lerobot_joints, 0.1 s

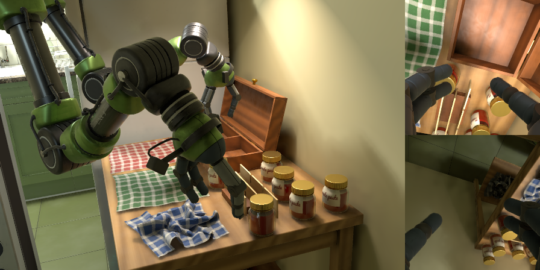R joints 59 15 114 8 -87 -167, 385 -621 214, 23 11 -97, -45 89 0, 73, tips 0 -45 145, 12 45 147, -12 45 147. L joints -37 26 93 -29 -90 -139, 564 -74 185, 0 1 -100, 98 21 0, 44, tips 0 30 145, 12 -32 146, -12 -32 146. Torso joints 657. Base. Camera 236 -1174 522, 22 92 -33, 96 -26 -7
{"right_j1.pos": 58.8, "right_j2.pos": 14.8, "right_j3.pos": 114.1, "right_j4.pos": 8.5, "right_j5.pos": -87.1, "right_j6.pos": -167.3, "right_grip.pos": 58, "right_thumb_x.pos": 0.0, "right_thumb_y.pos": -45.1, "right_thumb_z.pos": 145.3, "right_index_x.pos": 11.5, "right_index_y.pos": 44.5, "right_index_z.pos": 146.7, "right_middle_x.pos": -11.5, "right_middle_y.pos": 44.5, "right_middle_z.pos": 146.7, "left_j1.pos": -36.9, "left_j2.pos": 25.8, "left_j3.pos": 93.1, "left_j4.pos": -29.3, "left_j5.pos": -89.8, "left_j6.pos": -138.8, "left_grip.pos": 35, "left_thumb_x.pos": 0.0, "left_thumb_y.pos": 29.6, "left_thumb_z.pos": 144.6, "left_index_x.pos": 11.5, "left_index_y.pos": -31.6, "left_index_z.pos": 146.2, "left_middle_x.pos": -11.5, "left_middle_y.pos": -31.6, "left_middle_z.pos": 146.2, "t1.pos": 656.7, "forward.pos": 0.0, "left.pos": 0.0, "turn_left.pos": 0.0}

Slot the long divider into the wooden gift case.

{"right_j1.pos": 58.8, "right_j2.pos": 14.7, "right_j3.pos": 114.1, "right_j4.pos": 8.5, "right_j5.pos": -87.1, "right_j6.pos": -167.3, "right_grip.pos": 57, "right_thumb_x.pos": 0.0, "right_thumb_y.pos": -44.7, "right_thumb_z.pos": 145.4, "right_index_x.pos": 11.5, "right_index_y.pos": 45.1, "right_index_z.pos": 146.3, "right_middle_x.pos": -11.5, "right_middle_y.pos": 45.1, "right_middle_z.pos": 146.3, "left_j1.pos": -40.4, "left_j2.pos": 30.4, "left_j3.pos": 84.8, "left_j4.pos": -29.7, "left_j5.pos": -86.8, "left_j6.pos": -135.9, "left_grip.pos": 31, "left_thumb_x.pos": 0.0, "left_thumb_y.pos": 25.6, "left_thumb_z.pos": 144.6, "left_index_x.pos": 11.5, "left_index_y.pos": -28.5, "left_index_z.pos": 146.7, "left_middle_x.pos": -11.5, "left_middle_y.pos": -28.5, "left_middle_z.pos": 146.7, "t1.pos": 656.8, "forward.pos": 0.1, "left.pos": 0.0, "turn_left.pos": 0.0}
